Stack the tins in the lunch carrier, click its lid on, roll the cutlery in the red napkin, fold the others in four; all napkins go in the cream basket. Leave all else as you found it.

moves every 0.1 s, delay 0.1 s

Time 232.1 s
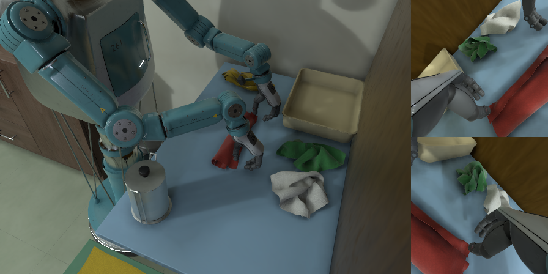C544 R526685416477597510589525463026t515526624i521567625m504567625e446636399 L548685472478597512415475546026t515474624i521433626m504433625e492637534

R494477502497500493500i500503500m500503500 L501477513496500493500
R491477504497500493500t500496500i500504500m500504500 L499477518496500493500t500504500i500496500m500496500
R487478505497500493500m500502500 L496479522496500493500i500498500m500498500
R485479507497500493500t500495500i500505500m500505500e487506492 L494479526496500493500t500505500i500495500m500495500
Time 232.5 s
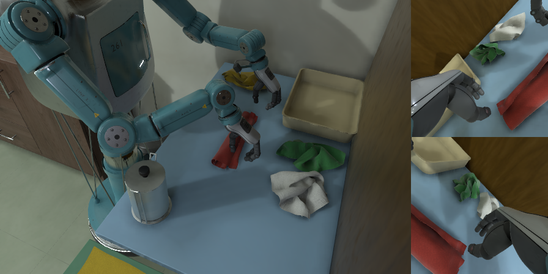C544 R524676417486599506591515462033t515523624i521571625m504571625e442638397 L548676478487599507413485547032t515477624i521429626m504429625e490637541

R483480508497500493500t500497500i500502500m500502500 L493480528496500493500t500502500i500498500m500498500
R484482508497500494500t500494500i500505500m500506500 L494482527497500494500t500506500i500494500m500494500
R486485506497500495500i500504500 L494485523498500495500
R491490504498500496500 L496489517498500497500
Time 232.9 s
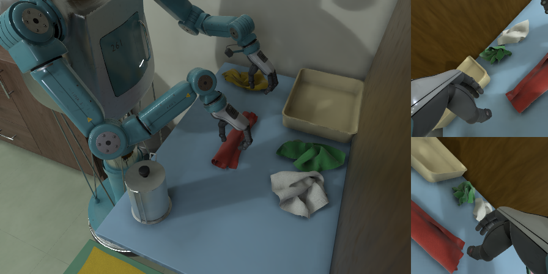C544 R517668420496600501592504462042t515518624i521575625m504576625e436641394 L546668489497600501412497548042t515481624i521425626m504425625e484636556

R495494502 L498493510499500498500e497494515
R497497501500500499500 L499497504
hold
hold
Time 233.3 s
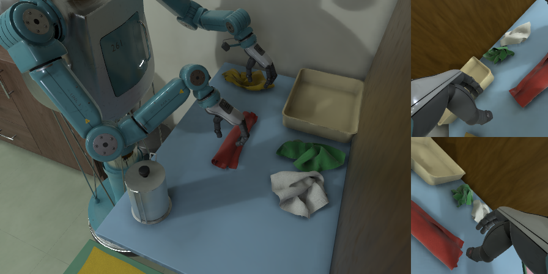C544 R515666421500600500592500462047t515516624i521578625m504578625e434642393 L545665493500600500412500548047t515484624i521422626m504422625e482634562

hold
R501499497500499500500 L498501497
R502497493500498500500 L495502492t501502500i500499500m500499500
R502494486500497500500 L491503484499499499500
R503491480500497500500 L488504477i500498500m500498500
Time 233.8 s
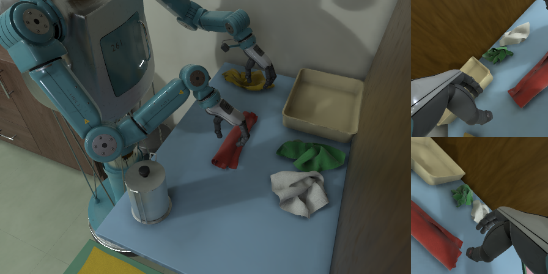C544 R516665420500600500593500463047t515516624i521578625m504578625e434642392 L544666491500600500412500548047t515484624i521422626m504422625e482635561

R504488474500496500500 L484506471499499499500t500502500
R505487471500495500500 L481507467t500502500i500498500m500498500
R504487470500494500500 L480507466500499499500i500498500m500498500
R504488471499494500500 L481507466500498499500t500502500i500498500m500498500
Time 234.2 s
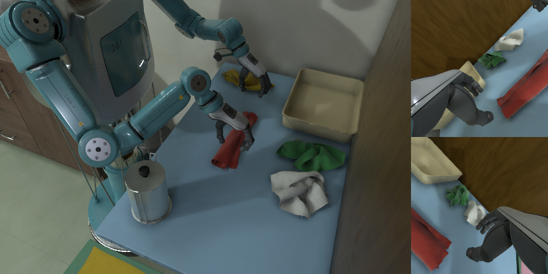C544 R517661409500600500595500469047t515516624i521578625m504578625e433639385 L538668480501600499411502546051t515486624i521420626m504420625e481640553

R504489474499495500500 L482508467499499499500
R503491477500496500500 L483510468499499499500
R503493481500496500500 L484512470
R503495483500496500500 L485512471
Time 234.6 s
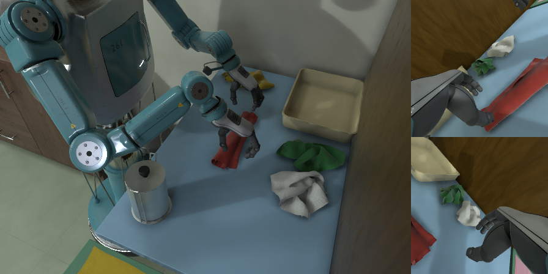C544 R519656398500600500597500476047t515516624i521578625m504578625e433635378 L530672465503600498410503544055t515488624i521419626m504418625e478645542

R503496486500496500500 L487513472
R502496487500496500500 L488514474
R501497489500497500500 L490515479
R501498492500498500500 L492515484
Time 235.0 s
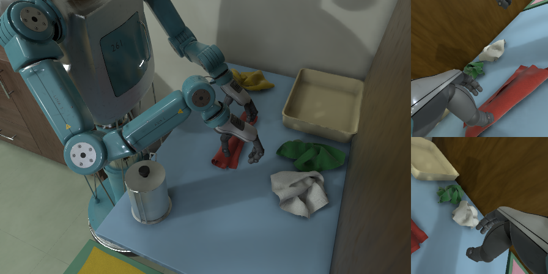C544 R520654391500600499599500483047t515516624i521578625m504578625e432632374 L524678452503600498410503544055t515488624i521419626m504418625e474648530

R501498496 L495516491
R501499498 L498517496
L499517499
L500516500
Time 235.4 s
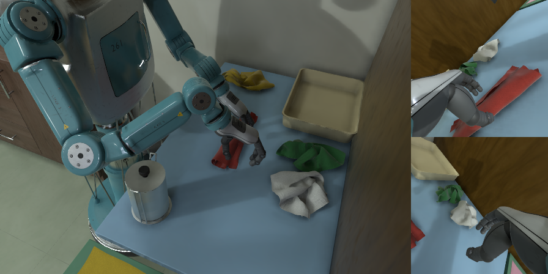C544 R520653389500600500599500484047t515516624i521578625m504578625e432632373 L522684449503600498410503544055t515488624i521419626m504418625e473649528

L500515500
L500513500e500500502
L500510500
L501506500
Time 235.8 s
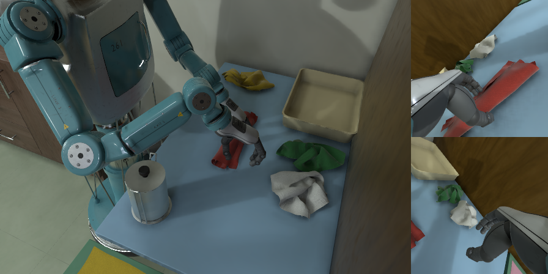C544 R520653389500600500599500484047t515516624i521578625m504578625e432632373 L522691449503600498410503544055t515488624i521419626m504418625e471649529

hold
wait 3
Lt500497500i500501500m500501500
Lt500491500i500505500m500503500
Lt500495500m500505500
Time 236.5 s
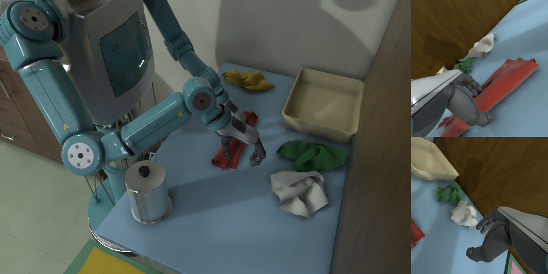C544 R520653389500600500599500484047t515516624i521578625m504578625e432632373 L522692449503600498410504544053t515487624i521419626m504419625e472649529

Lt500495500m500502500
Lt500501500m500502500
Lt500497500i500503500
Lt500490499i500507499m500504500
Lt501483497i500511498m500506499
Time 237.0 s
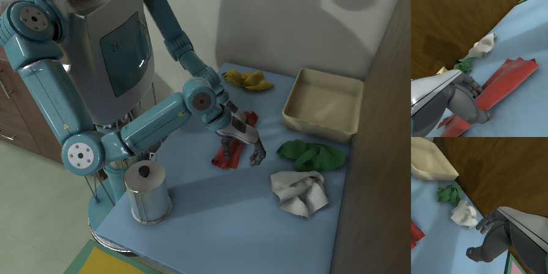C544 R520653389500600500599500484047t515516624i521578625m504578625e432632373 L522692449503600498410504544043t515481624i521424626m504423625e472649529

Lt501482496i500512497m500507498
Lt501486496i500510498m500507498
Lt501491498i500508499m500506499
Lt500494499i500506499m500505500
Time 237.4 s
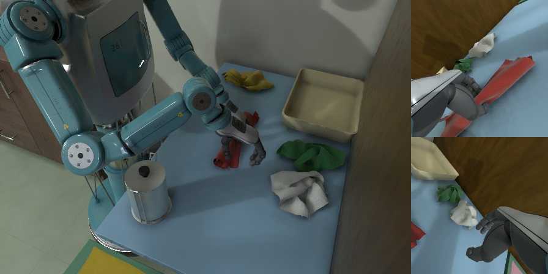C544 R520653389500600500599500484047t515516624i521578625m504578625e432632373 L522692449503600498410504544015t516463621i521436623m504431623e472649529

Lt500495499i500505499m500504500
Lt500495499i500505499m500504500
Lt500497500i500504500
Lt499503502i500500501m500501501
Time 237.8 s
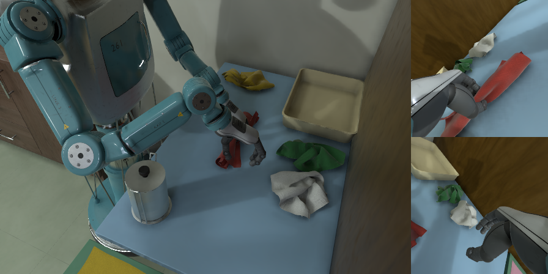C544 R520653389500600500599500484047t515516624i521578625m504578625e432632373 L522692449503600498410504544006t517459620i521441623m504436623e472649529

Lt499504502
Lt499502501i500501500m500501500
Lt500499500m500502500
Li500502500
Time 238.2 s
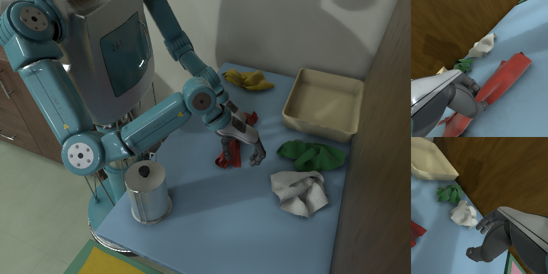C544 R520653389500600500599500484047t515516624i521578625m504578625e432632373 L522692449503600498410504544009t516462622i521441624m504437624e472649529

hold
Lt500497499i500503500m500502500
hold
Lt500496499i500503499
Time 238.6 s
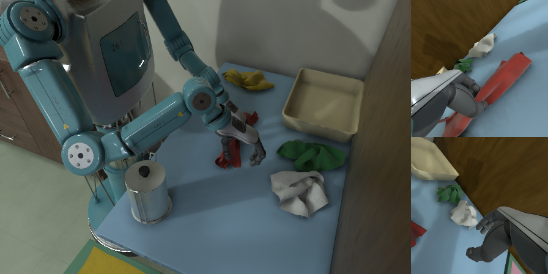C544 R520653389500600500599500484047t515516624i521578625m504578625e432632373 L522692449503600498410504544006t516462622i521442624m504439624e472649529

Lt500496499i500503499m500502500
hold
Lt500496499i499504499
hold
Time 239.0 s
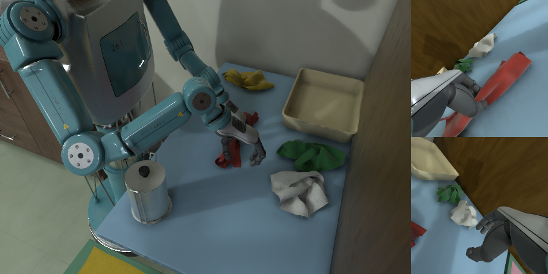C544 R520653389500600500599500484047t515516624i521578625m504578625e432632373 L522692449503600498410504544005t516461622i521442624m504440624e472649529

Lt500496499
Lt500495499i500504499m500502500
hold
Lm500502499
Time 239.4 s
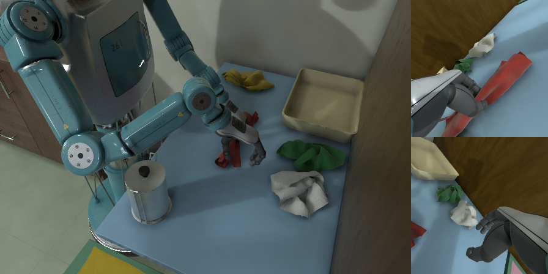C544 R520653389500600500599500484047t515516624i521578625m504578625e432632373 L522692449503600498410504544004t516460622i520443624m504441624e472649529

Lt500494498i500506498m500502499
Lt500493498
hold
hold
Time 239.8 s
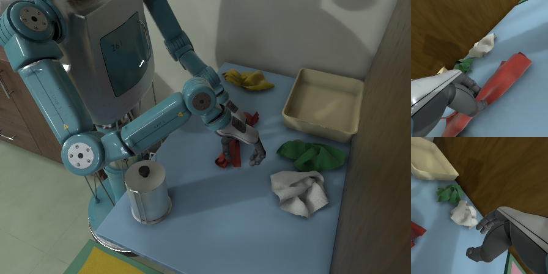C544 R520653389500600500599500484047t515516624i521578625m504578625e432632373 L522692449503600498410504544003t516460623i521443624m504442624e472649529

L500498501t501492497i500507498m500503499
L500496501t501491497i499507498
L501493501
L501490500t501491496i499508497m500502499
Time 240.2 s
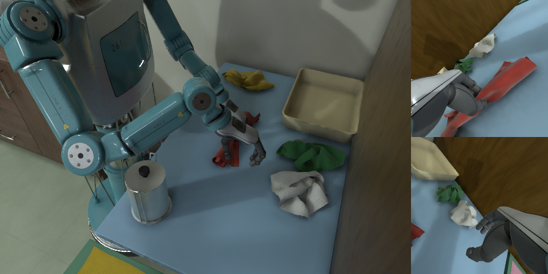C544 R520653389500600500599500484047t515516624i521578625m504578625e432632373 L522692449503600498410504544000t516459622i521444624m504443624e472649529

L502489500t501490496m501502499
L502489501i500509497
L502489501m500502500
L502489501501500500500t501488495i500510496m500503499
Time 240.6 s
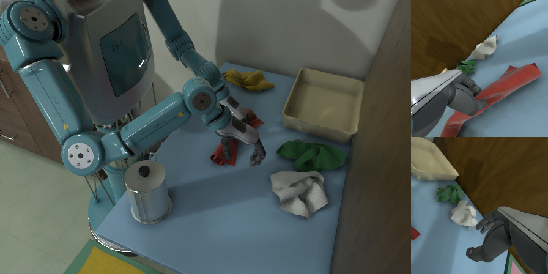C544 R520653389500600500599500484047t515516624i521578625m504578625e432632373 L522687449503600498410503544000t516458622i521444625m505444623e473649529

L501491501
L501493500
hold
hold
